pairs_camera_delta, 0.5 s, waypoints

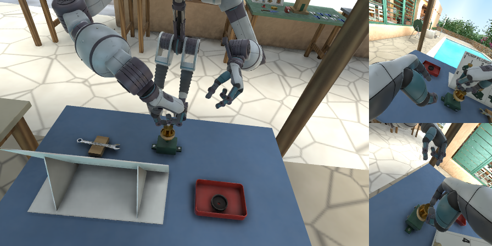R -60 10 812, -13 71 69, 99 1 17, 0, tips 24 45 133, 27 73 135, 8 54 86. L 120 -93 863, -72 69 11, -52 -63 58, 26, tips 22 -26 153, 22 -90 155, 9 -54 92. Camera 716, 10 -71 -69

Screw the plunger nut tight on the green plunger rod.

R: position x=+0 y=-1 z=+0 rotation rx=-4.9 ry=+29.6 rz=+27.1 thumb thumb_x=+1 thumb_y=+7 thumb_z=-3 index index_x=+1 index_y=-7 index_z=-3 middle middle_x=+0 middle_y=+0 middle_z=-7 | L: position x=+0 y=+0 z=-1 rotation rx=-0.1 ry=+0.0 rz=-0.1 grip=+1 thumb thumb_x=+0 thumb_y=+0 thumb_z=+0 index index_x=+0 index_y=+0 index_z=+0 middle middle_x=+0 middle_y=+0 middle_z=-1
